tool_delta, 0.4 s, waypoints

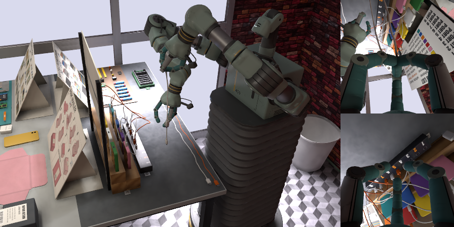R -3 953 1246, -28 93 -25, -70 -37 -61, 30, tips 0 -23 146, 20 11 147, -20 12 147. L -5 610 1106, -44 88 16, -41 -4 -91, 0, tips 0 7 134, 7 -4 133, -6 -4 133. Base. Camera 1116, 2 59 81, 100 -3 0

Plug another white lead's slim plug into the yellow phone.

R591523506500494515499t500500500i499500500m500500500 L500500500500500500501t500490492i488508490m512508490 B500500500
